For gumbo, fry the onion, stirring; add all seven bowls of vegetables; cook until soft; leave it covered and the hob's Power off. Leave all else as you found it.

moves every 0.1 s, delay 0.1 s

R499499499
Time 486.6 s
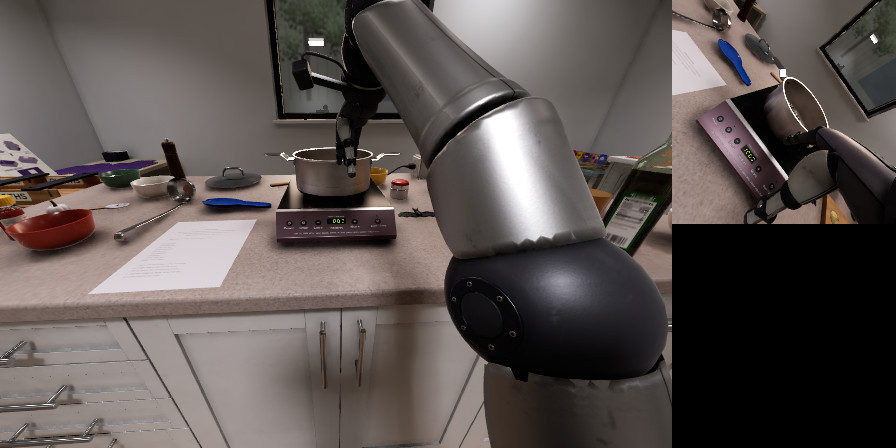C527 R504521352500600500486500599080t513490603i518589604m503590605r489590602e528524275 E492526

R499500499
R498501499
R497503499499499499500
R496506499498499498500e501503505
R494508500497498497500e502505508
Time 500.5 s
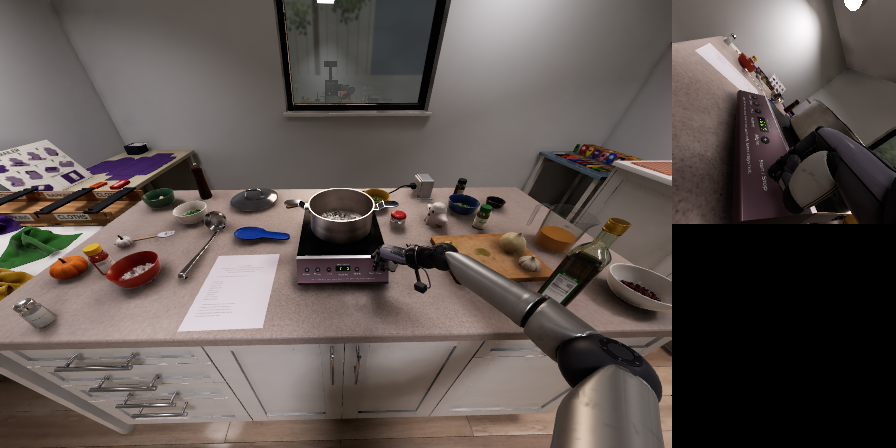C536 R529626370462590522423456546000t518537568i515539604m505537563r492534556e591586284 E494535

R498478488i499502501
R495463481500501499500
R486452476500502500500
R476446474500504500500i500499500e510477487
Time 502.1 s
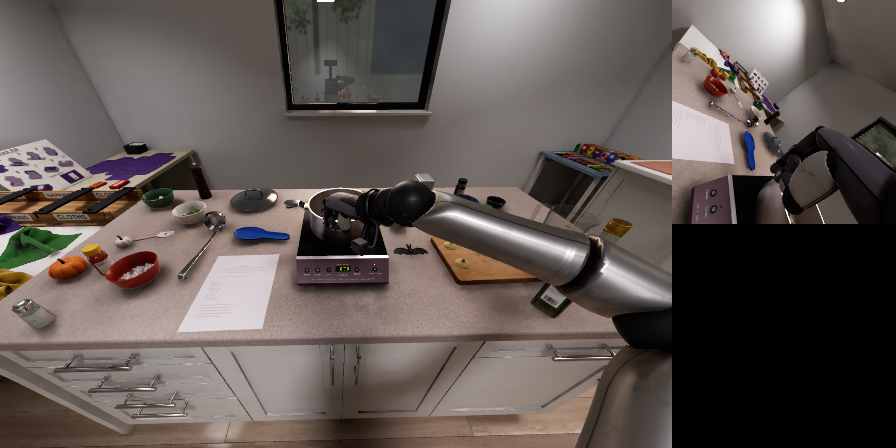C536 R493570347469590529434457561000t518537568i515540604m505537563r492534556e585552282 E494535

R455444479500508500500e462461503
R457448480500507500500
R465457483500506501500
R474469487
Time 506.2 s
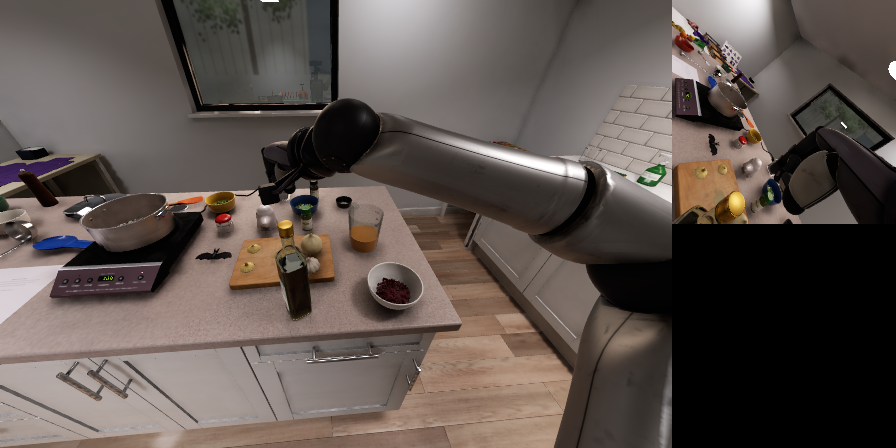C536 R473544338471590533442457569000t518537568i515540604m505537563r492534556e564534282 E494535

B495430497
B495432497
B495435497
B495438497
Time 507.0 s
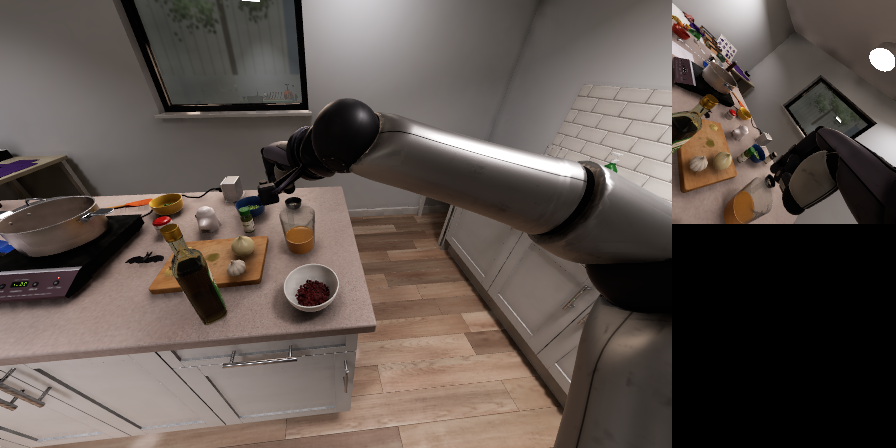C536 R473544338471590533442457569000t518537568i515540604m505537563r492534556e565534282 E494535

B497456498
B497460498
B498464498
B498469499
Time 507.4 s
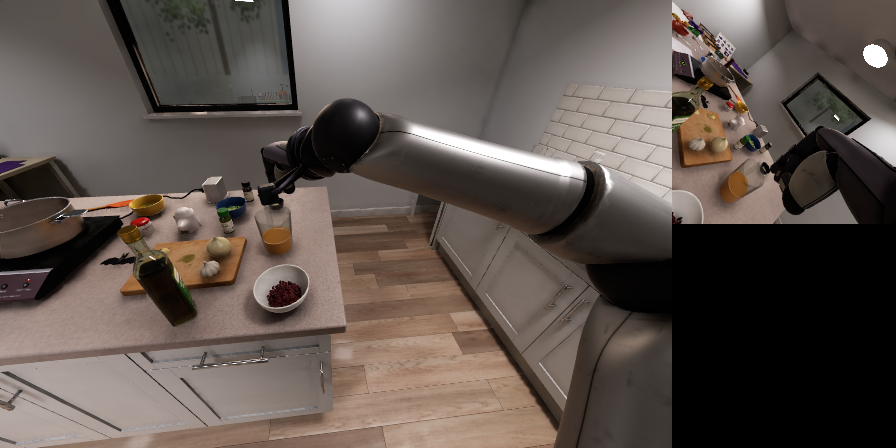C536 R473544338471590533442457569000t518537568i515540604m505537563r492534556e565534282 E494535

B498474499
B498478499
B499483499
B500488499
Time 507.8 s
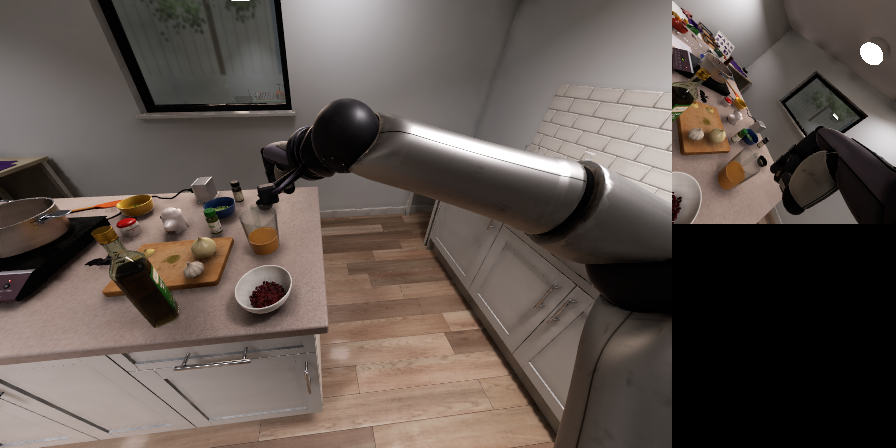C536 R473544338471590533442457569000t518537568i515540604m505537563r492534556e566534282 E494535

B500493500
B500496501
B500496505
B500492510
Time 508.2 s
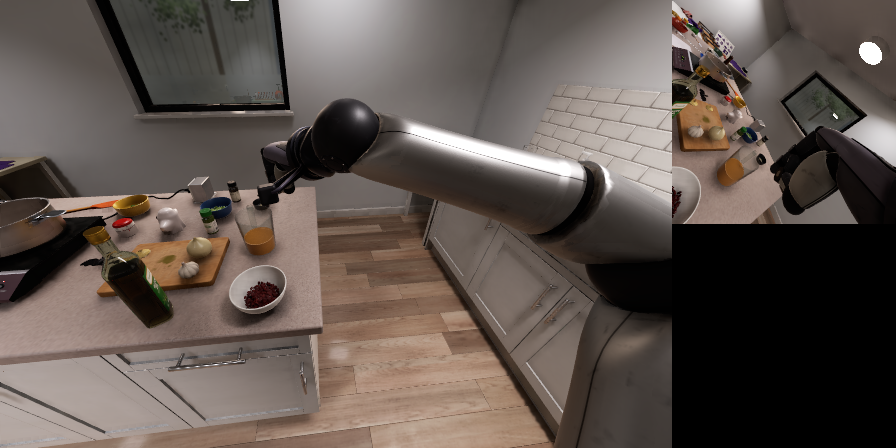C536 R473544338471590533442457569000t518537568i515540604m505537563r492534556e568534282 E494535

B500486518
B500480525
B500475532
B501470538
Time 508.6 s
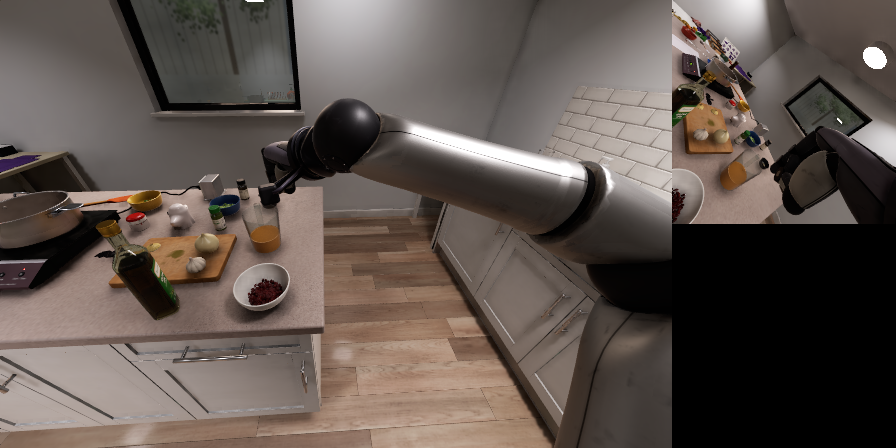C536 R473544338472590533442457569000t518537568i515540604m505537563r492534556e568534281 E494535

B502465545
B502460551
B502456556
B502452561
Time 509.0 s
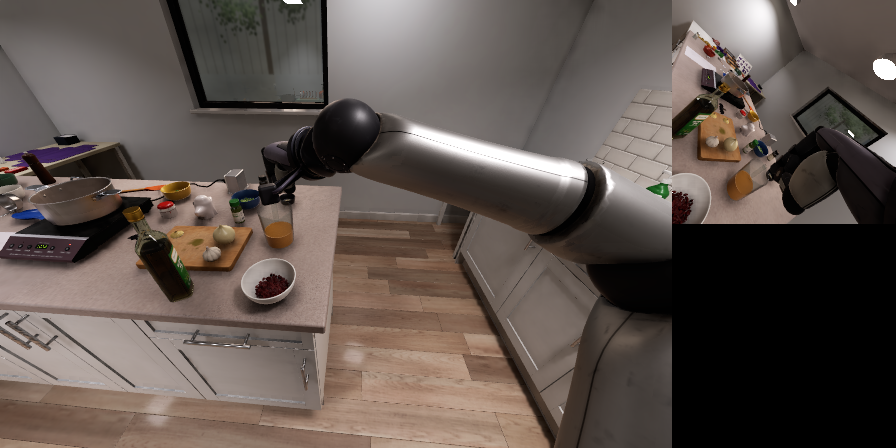C536 R473544338472590533442457569000t518537568i515540604m505537563r492534556e567534281 E494535

B503448566
B504445571
B504442575
B505439579
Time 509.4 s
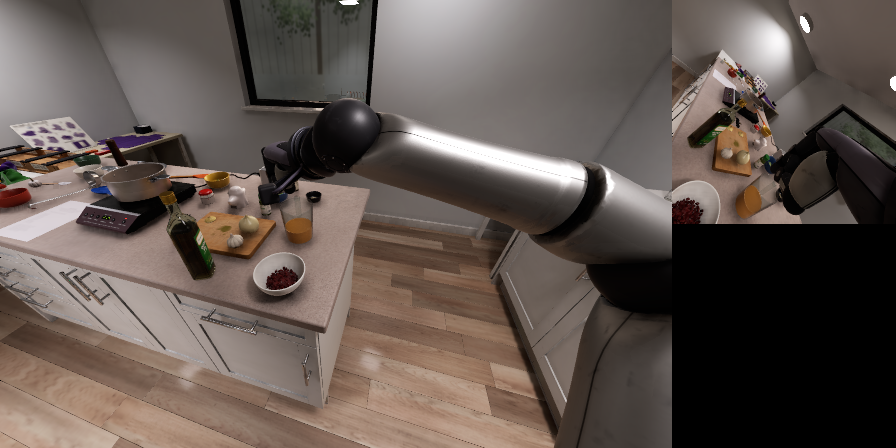C536 R473544338471590533442457569000t518537568i515540604m505537563r492534556e567534281 E494535

B505436581
B505435583
B505434585
B505433587
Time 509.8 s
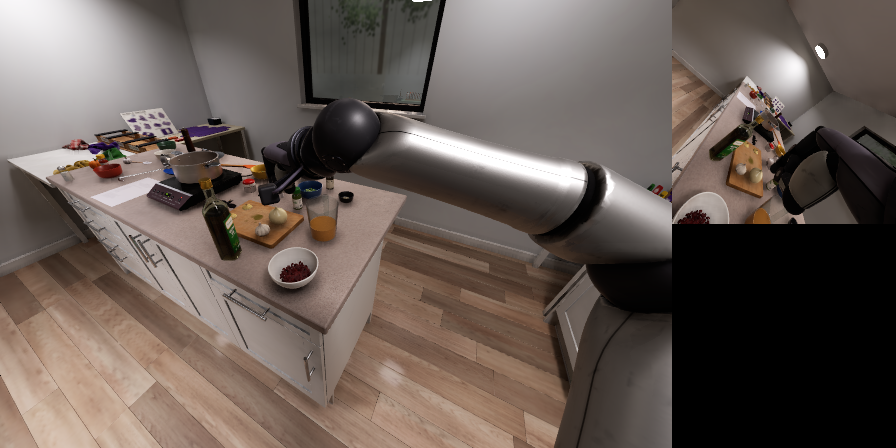C536 R473544338471590533442457569000t518537568i515540604m505537563r492534556e566534280 E494535

B506432588
B506432588
B506432587
B505433586
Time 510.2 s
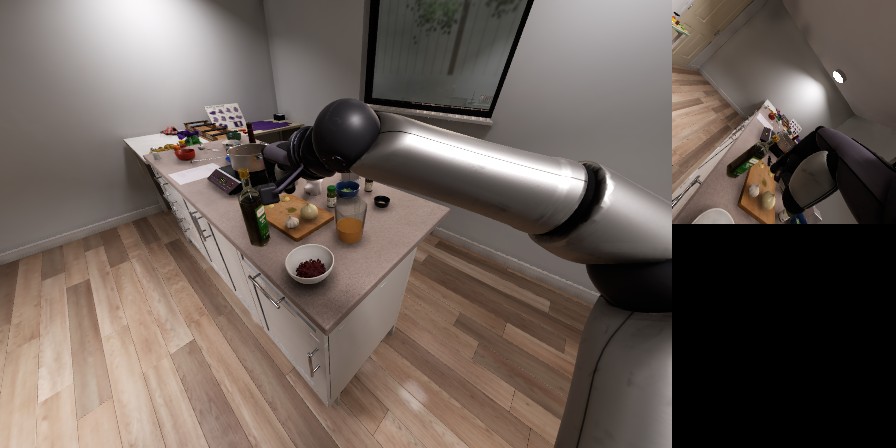C536 R473544338471590533442457569000t518537568i515540604m505537563r492534556e566534280 E494535

B505434584
B504436582
B504438579
B504441576
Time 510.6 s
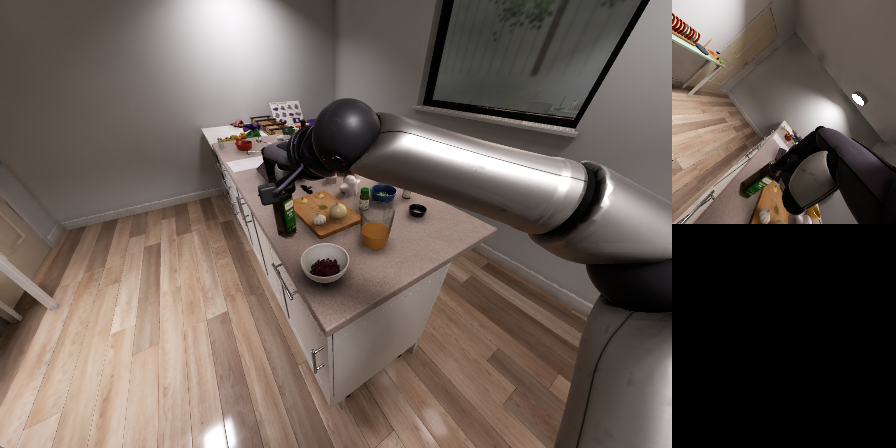C536 R473544338471590533442457569000t518537568i515540604m505537563r492534556e566534280 E494535

B504444573
B504447568
B503450563
B502454558
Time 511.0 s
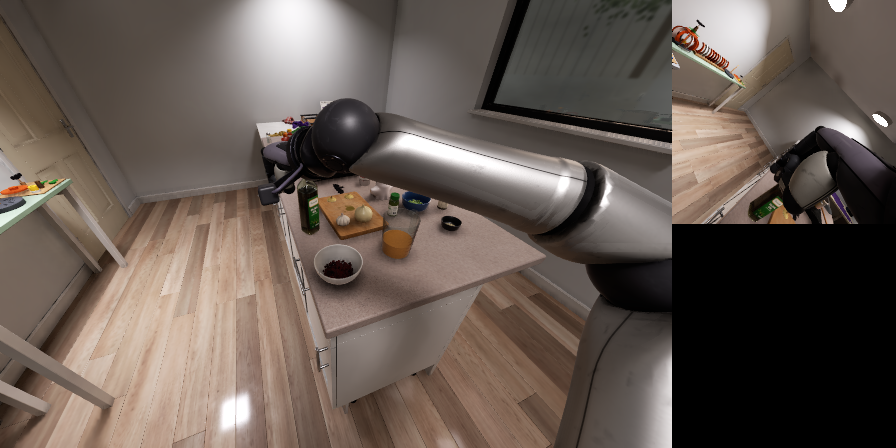C536 R473544338471590533442457569000t518537568i515540604m505537563r492534556e566534281 E494535

B502459553
B502464547
B501469541
B501473535
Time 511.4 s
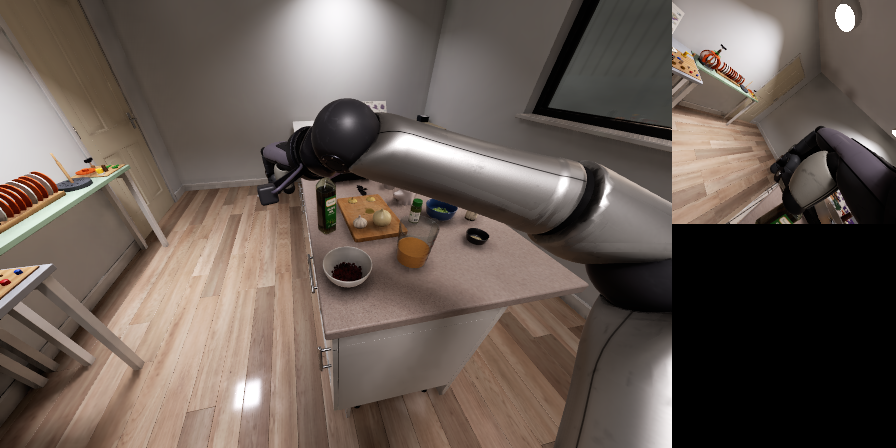C536 R473544338471590533442457569000t518537568i515540604m505537563r492534556e567534281 E494535

B501478528
B500484521
B500490513
B500495506
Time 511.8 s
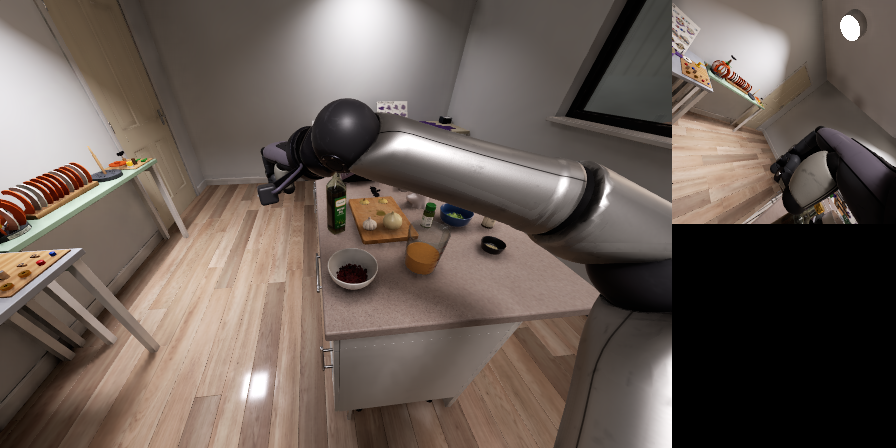C536 R473544338471590533442457569000t518537568i515540604m505537563r492534556e567534282 E494535

B500496502
B500494500
B500488500
B500482500
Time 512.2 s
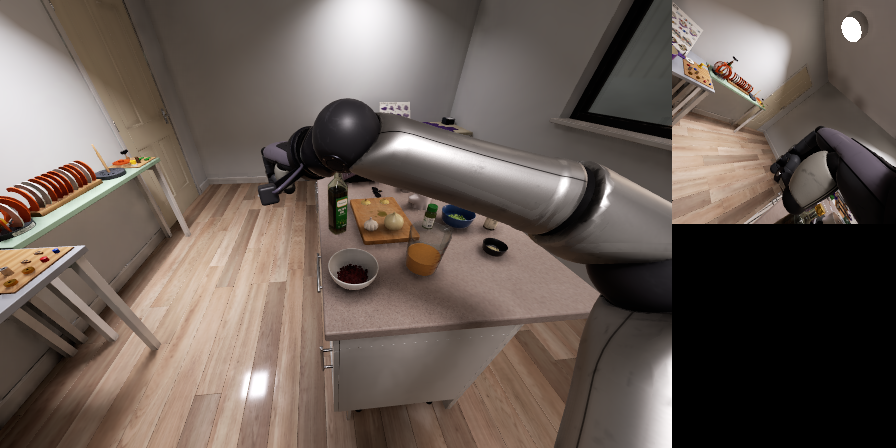C536 R473544338472590533442457569000t518537568i515540604m505537563r492534556e568534282 E494535

B500475500
B500470500
B500465500
B500460500
